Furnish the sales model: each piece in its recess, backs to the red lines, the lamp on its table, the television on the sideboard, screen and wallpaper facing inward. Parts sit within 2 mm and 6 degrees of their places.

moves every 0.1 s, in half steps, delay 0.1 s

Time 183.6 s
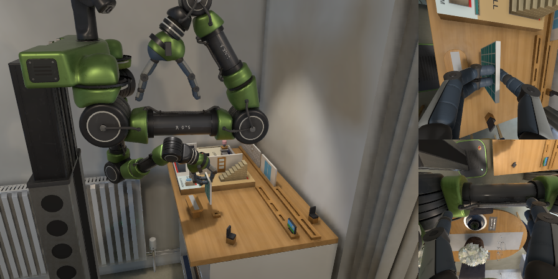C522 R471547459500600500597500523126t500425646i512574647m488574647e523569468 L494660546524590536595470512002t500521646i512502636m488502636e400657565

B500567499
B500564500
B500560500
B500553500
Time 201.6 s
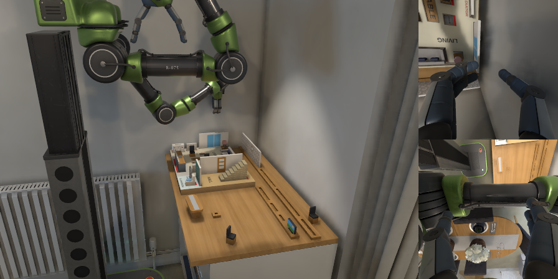C522 R461513499501600500597499523126t500425646i512574647m488574647e514534508 L508623688493595529478470593036t500527645i512475647m488474647e442609623

R496444499e499450502 L497444498e502446501
R498446499e499452502 L498446499e502446501
R498448499e500454500 L498448499e502446501
R497454498e500458500 L498452499e500448500
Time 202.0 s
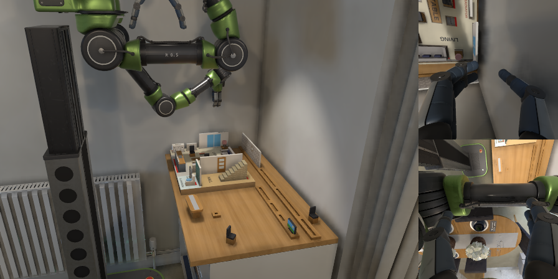C522 R461503499500600500597500523126t500425646i512574647m488574647e514525508 L508614688493595529478470593036t500527645i512475647m488474647e443600623

R497466498e499470502 L498464499e498454499
hold
hold
hold
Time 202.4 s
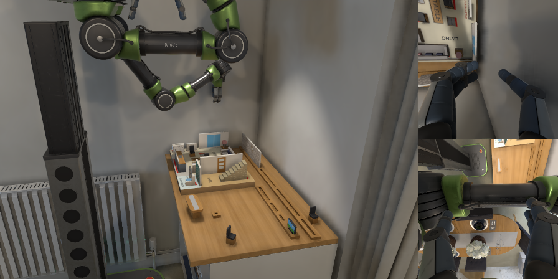C522 R461499499501600500597499523126t500425646i512574647m488574647e514521508 L508610688493595529478470593036t500527645i512475647m488474647e442594623

hold
hold
hold
L497496493498492499500t500501500i500498500m500499500
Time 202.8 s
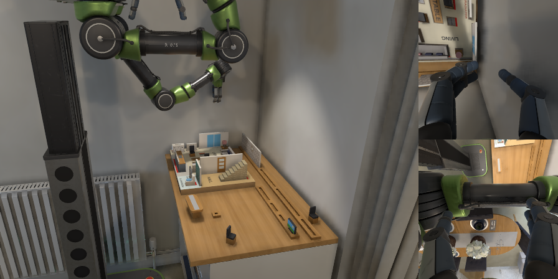C522 R461499499501600500597499523126t500425646i512574647m488574647e514521508 L508610688493595529478470593036t500527645i512475647m488474647e442594623

L499498487497480498500
L505498477493460496500
L510498466493446493500m500499500
L517496456503448478500
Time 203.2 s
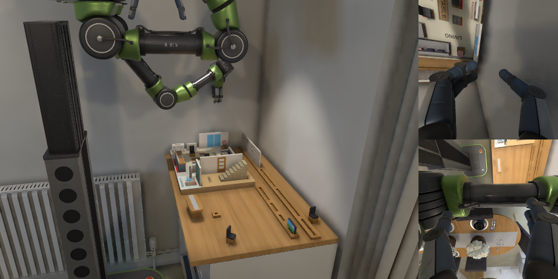C522 R461499499501600500597499523126t500425646i512574647m488574647e514521508 L509610684490596524456474586038t500528645i512473647m488473647e446591624

L518498450516458460500
L519500445522468440500
L517498449517470423500
R492498497 L516498453502464406500
